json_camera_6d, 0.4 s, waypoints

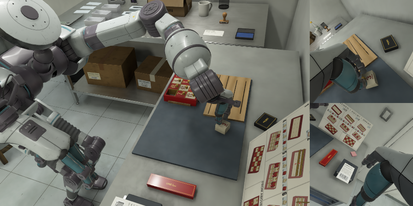R -212 158 590, 9 75 65, 93 18 -33, 119, tips 21 -14 152, 30 130 154, 6 130 155. L 257 56 969, 10 77 63, -51 59 -63, 14, tips 22 -41 153, 34 -75 155, 9 -76 154. Base. Camera 765, -9 -76 -65
{"right": {"position": [-0.212, 0.158, 0.590], "rotation": [0.362, -0.633, 0.685, 0.928, 0.177, -0.327], "gripper": 0.119, "thumb": [0.021, -0.014, 0.152], "index": [0.030, 0.130, 0.154], "middle": [0.006, 0.130, 0.155]}, "left": {"position": [0.257, 0.056, 0.969], "rotation": [0.857, 0.259, -0.446, -0.506, 0.588, -0.631], "gripper": 0.014, "thumb": [0.022, -0.041, 0.153], "index": [0.034, -0.075, 0.155], "middle": [0.009, -0.076, 0.154]}, "base": [0.000, 0.000, 0.000]}

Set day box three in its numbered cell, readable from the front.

{"right": {"position": [-0.212, 0.158, 0.590], "rotation": [0.362, -0.632, 0.685, 0.928, 0.177, -0.326], "gripper": 0.119, "thumb": [0.021, -0.014, 0.152], "index": [0.030, 0.130, 0.154], "middle": [0.006, 0.130, 0.155]}, "left": {"position": [0.258, 0.064, 0.975], "rotation": [0.857, 0.258, -0.446, -0.505, 0.589, -0.631], "gripper": 0.014, "thumb": [0.022, -0.040, 0.153], "index": [0.034, -0.075, 0.155], "middle": [0.009, -0.076, 0.154]}, "base": [0.000, 0.000, 0.000]}
